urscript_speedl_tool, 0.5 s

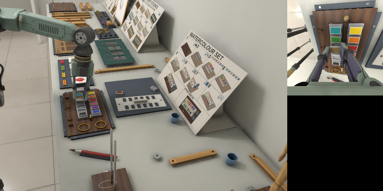R -223 605 833, -10 98 -18, 94 15 29, 29. Base. Camera 667, 4 58 81, 100 -7 0

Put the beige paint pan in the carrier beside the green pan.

speedl(in_tool([0.001, 0.000, 0.014, 0.00, 0.00, 0.00]), a=5)
rq_move(203)
set_base([0.000, 0.000, 0.000])
